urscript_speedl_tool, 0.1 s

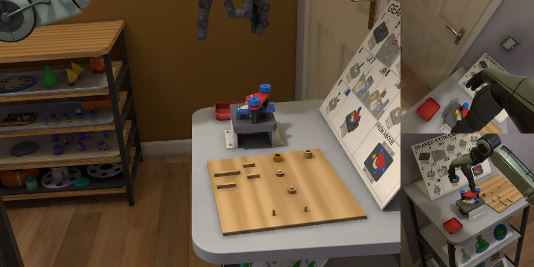R 49 247 983, 0 100 0, 99 0 17, 104, tips 20 -6 149, 30 115 150, 8 119 150, -13 48 80. Camera 483, -3 45 89, 100 7 0

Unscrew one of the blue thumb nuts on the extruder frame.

speedl(in_tool([-0.051, 0.013, 0.016, 0.00, 0.00, 0.54]), a=5)
rq_move(63)
set_thumb([0.000, 0.030, 0.005])
set_index([0.000, -0.026, 0.000])
set_middle([0.000, -0.036, 0.000])
set_ring([0.000, 0.000, 0.000])
